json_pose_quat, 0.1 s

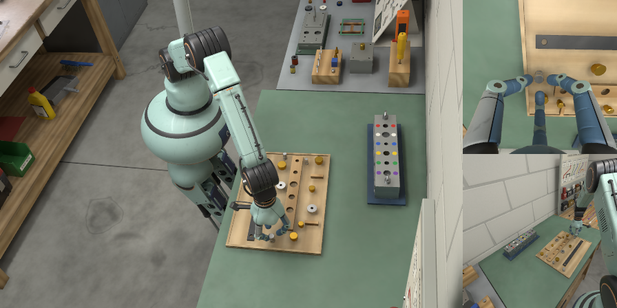R 343 -447 57, 0 0 -100, 45 89 0, 28, tips 0 -22 147, 19 11 147, -19 11 147. Base. Camera 614 -1221 1270, -27 63 -72, 96 23 -16
{"arm": {"position": [0.343, -0.447, 0.057], "rotation": [0.002, -0.230, -0.973, -0.002], "gripper": 0.028, "thumb": [0.000, -0.022, 0.147], "index": [0.019, 0.011, 0.147], "middle": [-0.019, 0.011, 0.147]}, "base": [0.000, 0.000, 0.000]}

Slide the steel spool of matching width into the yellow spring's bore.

{"arm": {"position": [0.340, -0.449, 0.056], "rotation": [0.006, -0.226, -0.974, -0.002]}}
